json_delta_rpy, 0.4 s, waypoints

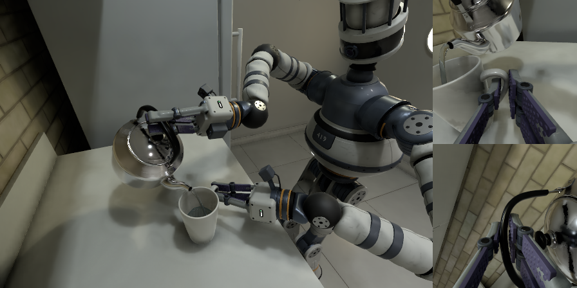R 624 106 282, 97 13 19, 23 -48 -85, 12. L 519 141 76, 72 -66 -20, -69 -70 -19, 11. Camera 634 496 483, -26 -78 -57, -94 33 -2

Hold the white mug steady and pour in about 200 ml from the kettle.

{"right": {"position": {"x": -0.4, "y": 0.1, "z": 2.4}, "rotation": {"roll": -1.0, "pitch": -0.7, "yaw": 0.0}, "grip": 0.00}, "left": {"position": {"x": -0.3, "y": 0.1, "z": 0.0}, "rotation": {"roll": -0.3, "pitch": 0.3, "yaw": 0.0}, "grip": 0.07}}
